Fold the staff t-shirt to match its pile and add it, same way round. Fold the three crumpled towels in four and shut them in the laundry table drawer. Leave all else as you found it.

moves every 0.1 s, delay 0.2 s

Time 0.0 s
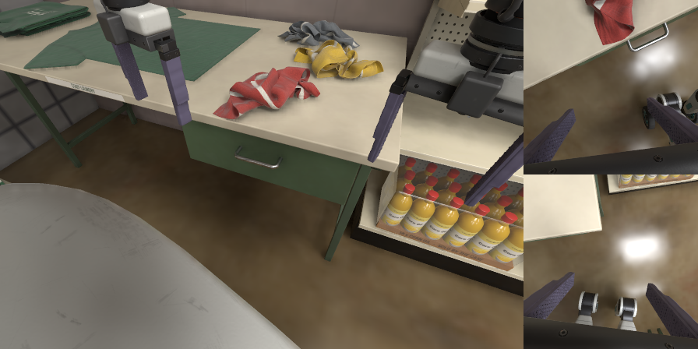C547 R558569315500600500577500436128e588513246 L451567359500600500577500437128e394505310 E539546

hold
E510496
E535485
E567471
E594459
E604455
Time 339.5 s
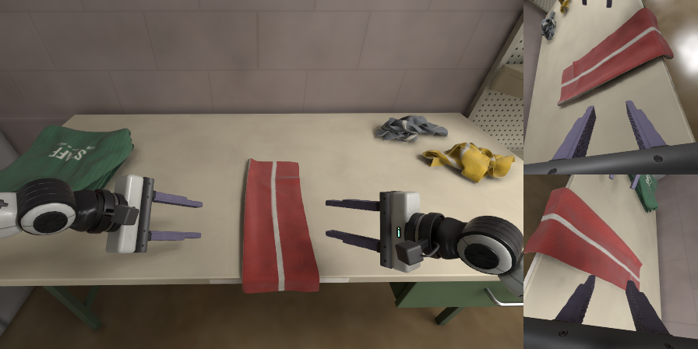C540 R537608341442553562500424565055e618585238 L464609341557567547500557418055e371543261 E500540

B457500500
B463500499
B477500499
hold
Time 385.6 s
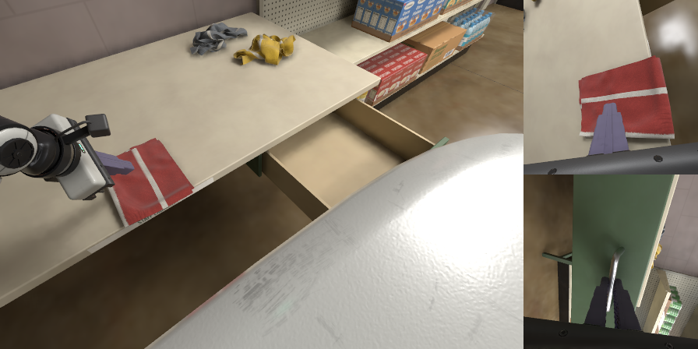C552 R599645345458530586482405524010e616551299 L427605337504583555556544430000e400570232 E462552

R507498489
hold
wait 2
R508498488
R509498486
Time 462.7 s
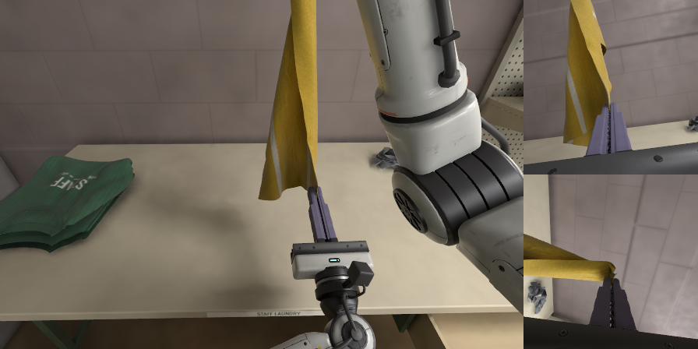C534 R519484368516521596500402521003e550532298 L527581357496473596600500505002e460600266 E500534

Re528477497
Re525475495
R502501500500499501500e525477494 L496497500500500501500
R512507500500498505500e530492495 L483492500498499507500
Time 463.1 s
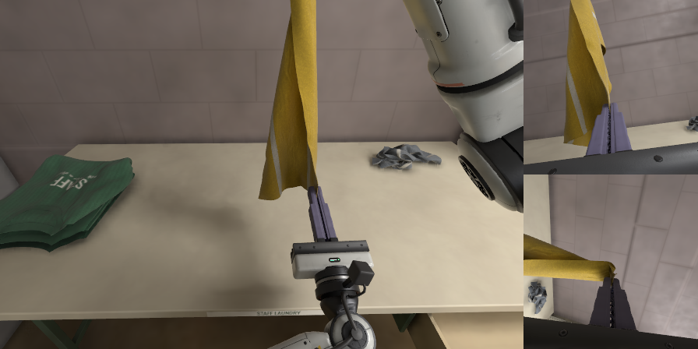C534 R519485368516521596500402521003e563522297 L527581357496473596600500505002e460600266 E500534

R522512501500498509500e531510498 L469486502495499513500
R525514502500497511500 L464482502495499515500
R525514502501498511500 L463481501496498515500
R526514502501499511500 L463482501496497515500
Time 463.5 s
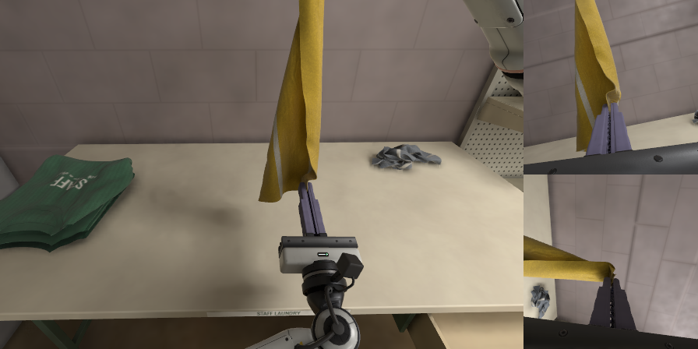C534 R526488368512521597509403521003e576524296 L518576357498477597599514505002e447603266 E500534

R526514502501498510500 L463482501495498515500
R526514502501498510500 L462482502495498516500e466493506
R524515501501498511500 L464480502496498516500e468489509
R517520500500498512500 L469475504496498515500e476487512
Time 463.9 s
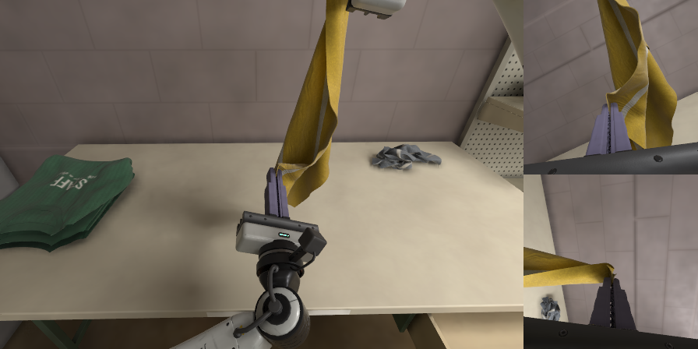C534 R537495369505521598524405520003e587535294 L502568358501484599593536505002e432602268 E500534

R510525499500498512500 L473471506496498514500e482484516
R507527498501498512500 L475469507496498514500e485480518
R506527498501498513500 L476468506495498514500e486478518
R506527498501498513500e508537488 L476468506495498514500e486476518
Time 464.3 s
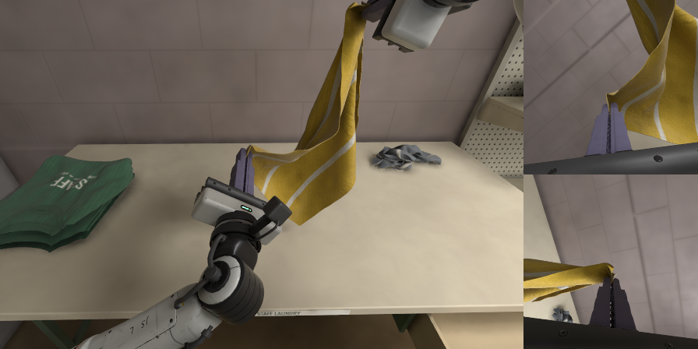C534 R544504368498521598540410520003e595548290 L488557360501491600582557505002e422595274 E500534

R507527498501498513500 L475469506495498514500e485474518
R507527499501498512500 L474469507496498514500
R507526498501498512500 L475468506496498514500
R507527498501497513500 L475468506495498514500
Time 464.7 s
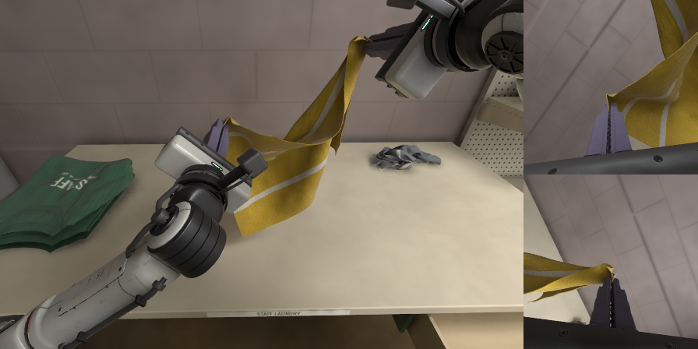C534 R547517367491518598556420520003e599564283 L477543363500498600568573502002e416584282 E500534

R505528497501497513500 L478468506495498514500
R495530495501497514500 L489466506496498514500
R487532493501497515500 L498464506496498513500
R484534492501497516500 L502463506496499512500
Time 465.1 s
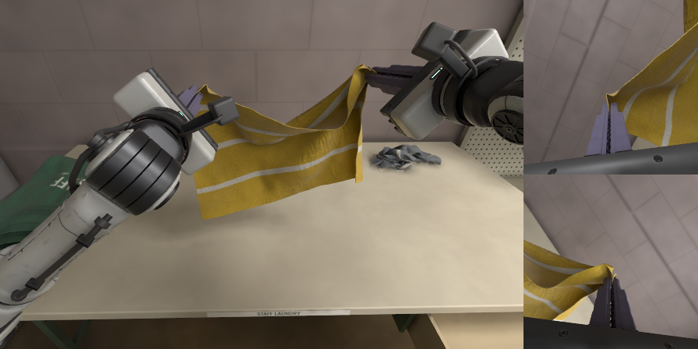C534 R549529366484513598570432521003e603578273 L468529366497505600550586498002e413571289 E500534

R483534491501497516500 L504463505496499513500
R482534491501497516500 L503463505496499513500
R483534491501497516500 L503464506496499512500
R484533491502497516500 L503464506496499512500
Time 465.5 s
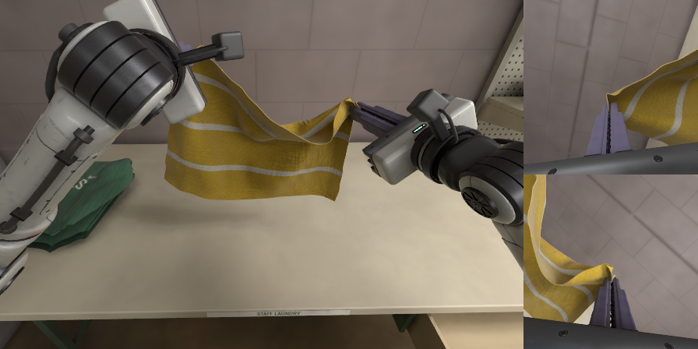C534 R541544362476507597583450524003e598594261 L469513368493510599532594493002e418554296 E500534

R482532492502497516500 L504464505497499512500
R474527492501497515500 L511468504497499510500
R465522492501497514500 L516472504498499508500
R462519492501498514500 L518474504499499507500
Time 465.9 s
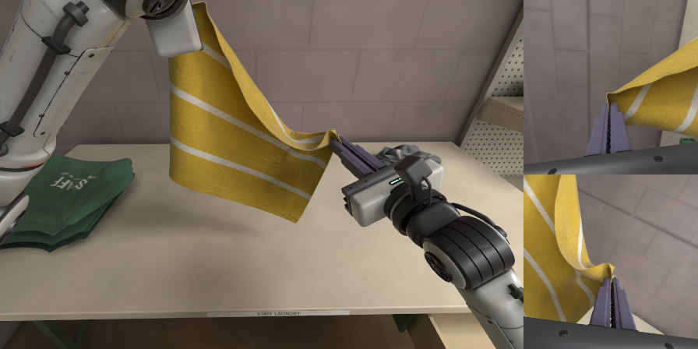C534 R533558359471498596592471527003e587608247 L470497371489514598515598487002e425537299 E500534

R462518492501497514500 L518474504498500507500
R463518491501497514500 L519473503498500507500
R467517492501497513500 L518476503499500506500
R480510495 L510486502
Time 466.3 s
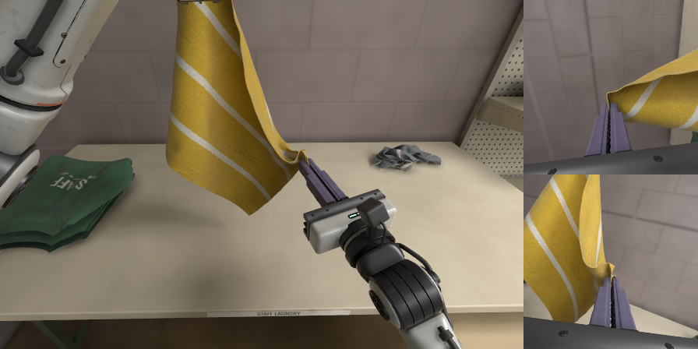C534 R519566356469491595595489530003e572614239 L477487372486516598505599484002e433527299 E500534

R494504499500499502500
L500500500500500500500
L500500500
hold
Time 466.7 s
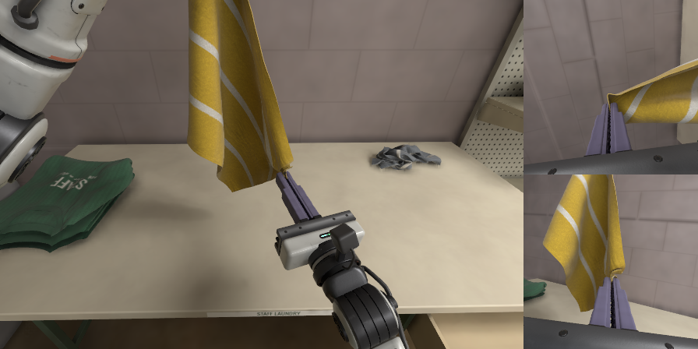C534 R510570354468486594595500532003e561617232 L482480373485517597500599483002e439521298 E500534

R500500500
hold
hold
R500500501
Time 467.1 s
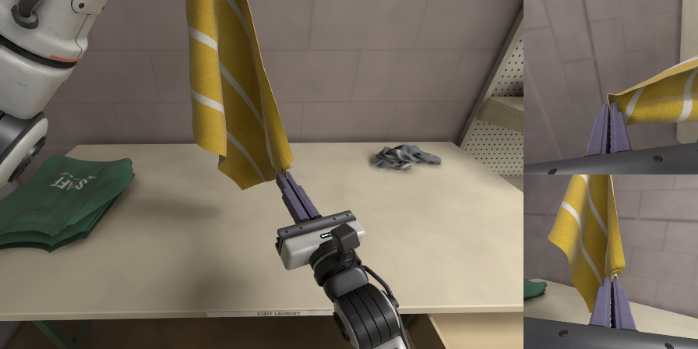C534 R510570354468486594595500533003e561617232 L482480373485517597500598483002e439521298 E500534

hold
hold
hold
hold
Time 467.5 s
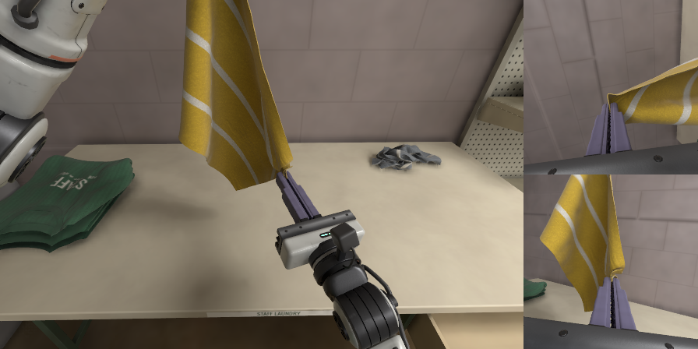C534 R510570354468486594595500533003e561617232 L482480373485517597500598483002e439520298 E500534

hold
hold
hold
hold
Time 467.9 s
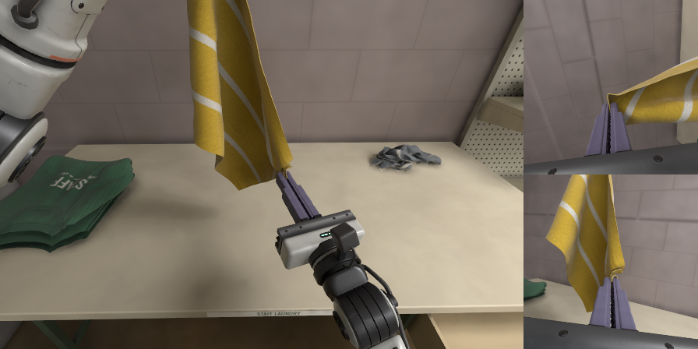C534 R510570354468486594595500532003e561617232 L482480373485517597500598483002e439521298 E500534

hold
hold
hold
hold
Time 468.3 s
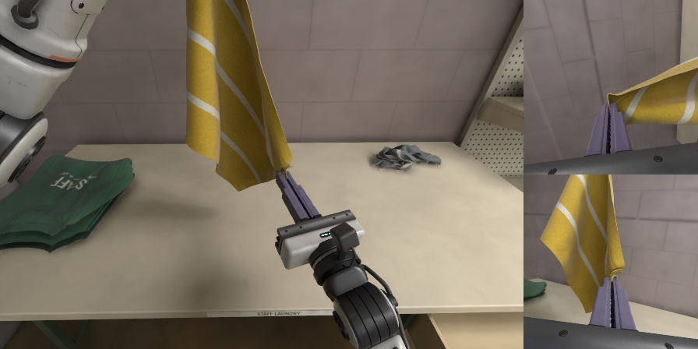C534 R510570354468486594595500532003e561617232 L482480373485517597500598483002e439521298 E500534

hold
hold
hold
hold
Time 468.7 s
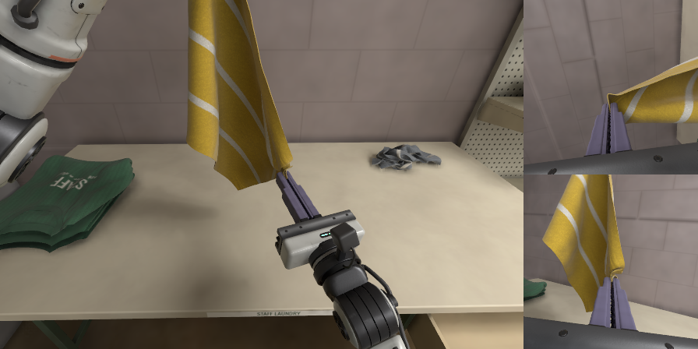C534 R510570354468486594595500532003e561617232 L482480373485517597500598483002e439521298 E500534

hold
hold
hold
hold
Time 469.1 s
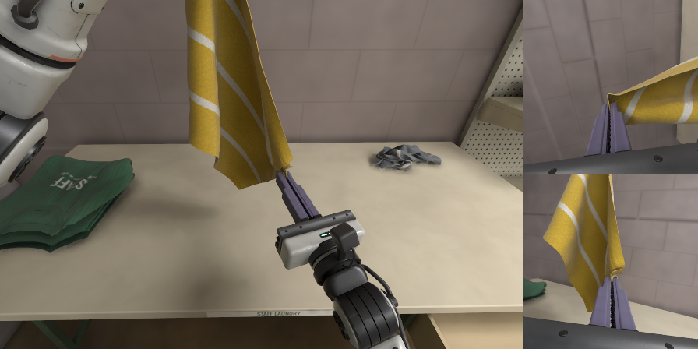C534 R510570354468486594595500532003e561617232 L482480373485517597500598483002e439521298 E500534

hold
hold
hold
hold
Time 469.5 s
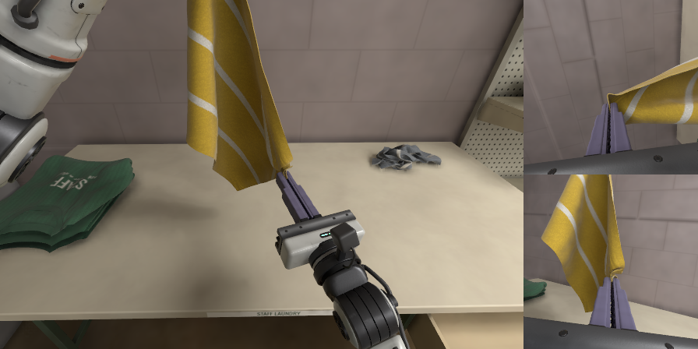C534 R510570354468486594595500532003e561617232 L482480373485517597500598483002e439521298 E500534

hold
hold
hold
hold
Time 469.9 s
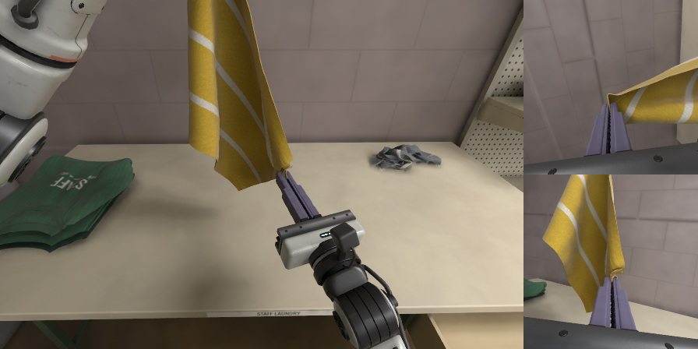C534 R510570354468486594595500532003e561617232 L482480373485517597500598483002e439521298 E500534

hold
hold
hold
R498503497500499500533
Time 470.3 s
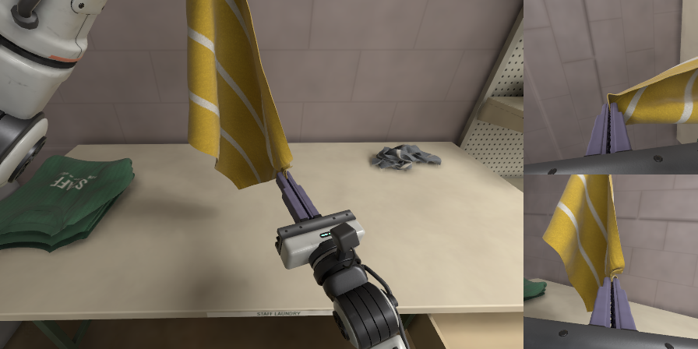C534 R510570354468486594595500532003e561617232 L482480373485517597500598483002e439521298 E500534

R497505494501498500500
R496506493501497501500
R496506494501497501500
R496505494501497501500
